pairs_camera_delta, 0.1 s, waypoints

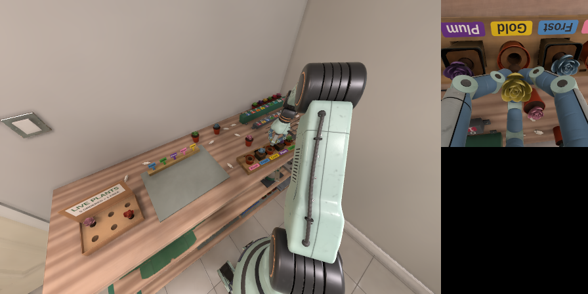R 293 -28 816, -10 68 72, -100 -8 -6, 6, tips 0 -11 146, 10 6 146, -9 5 145. Base. Head -33 46. Camera 1534, 0 -69 -72

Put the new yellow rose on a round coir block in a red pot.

position x=+1 y=+12 z=+13 rotation rx=+0.5 ry=-1.1 rz=+1.0 grip=-6 thumb thumb_x=+0 thumb_y=+2 thumb_z=-1 index index_x=-3 index_y=-1 index_z=-1 middle middle_x=+3 middle_y=-2 middle_z=-2 | base forward=+0 left=+0 turn_left=+0.0 | head pan=+0.8 tilt=+0.0
